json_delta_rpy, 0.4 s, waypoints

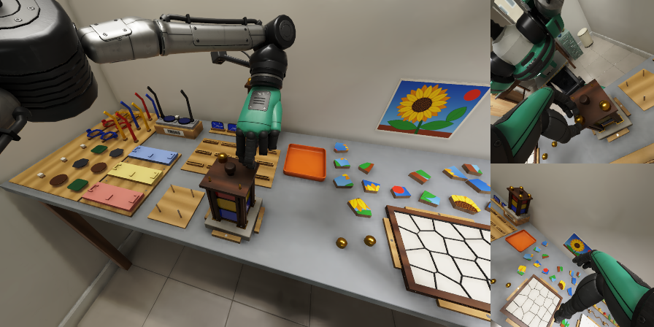R 408 -365 418, 1 0 -100, 100 -1 1, 96, tips 15 -12 123, 21 106 124, 4 106 125, -13 107 122, -28 104 102. L 470 53 191, 0 -1 -100, 99 -14 0, 17, tips 16 -29 124, 24 -60 126, 6 -62 125, -10 -43 56, -22 -42 51. Base. Head 9 33. Camera 161 12 461, 72 13 -68, 15 -99 -3

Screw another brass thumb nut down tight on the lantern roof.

{"right": {"position": {"x": 0.5, "y": 0.8, "z": -0.4}, "rotation": {"roll": -0.1, "pitch": 0.0, "yaw": 0.0}}, "left": {"position": {"x": 1.8, "y": 2.1, "z": 1.2}, "rotation": {"roll": 0.4, "pitch": -0.5, "yaw": 54.2}, "grip": 0.25, "thumb": {"thumb_x": -1.0, "thumb_y": 2.4, "thumb_z": 0.0}, "index": {"index_x": 0.0, "index_y": -5.7, "index_z": 0.1}, "middle": {"middle_x": 0.0, "middle_y": -4.1, "middle_z": 0.0}, "ring": {"ring_x": 0.0, "ring_y": 2.3, "ring_z": 6.2}, "little": {"little_x": 0.4, "little_y": 1.9, "little_z": 5.2}}, "base": {"forward": 0.1, "left": 0.0, "turn_left": 0.0}}
